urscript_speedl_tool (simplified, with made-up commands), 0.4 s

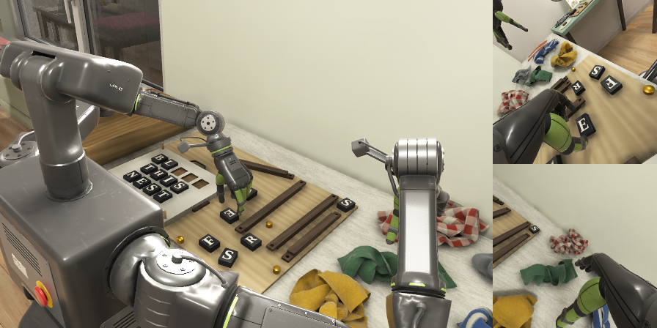R 333 505 628, 0 100 0, 66 0 75, 96, tips 15 -12 123, 21 106 124, 4 106 125, -13 107 122, -28 104 102. L -8 669 881, 0 100 1, -68 -1 73, 35, tips 15 -12 124, 15 -81 125, 6 -43 74, -9 -40 66, -21 -39 59. Base. Camera 724, 3 52 85, 100 -5 0

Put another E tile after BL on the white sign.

right: speedl(in_tool([0.000, 0.000, 0.000, 0.00, 0.00, 0.00]), a=5)
right: rq_move(0)
right: set_thumb([0.000, 0.000, 0.000])
right: set_index([0.000, 0.000, 0.000])
right: set_middle([0.000, 0.000, 0.000])
right: set_ring([0.000, 0.000, 0.000])
right: set_little([0.000, 0.000, 0.000])
left: speedl(in_tool([0.001, 0.004, 0.010, 0.00, 0.00, 0.00]), a=5)
left: rq_move(162)
left: set_thumb([0.000, 0.000, 0.000])
left: set_index([0.000, 0.000, 0.000])
left: set_middle([0.000, 0.000, 0.000])
left: set_ring([0.000, 0.000, 0.000])
left: set_little([0.000, 0.000, 0.000])
set_base([0.000, 0.000, 0.000])
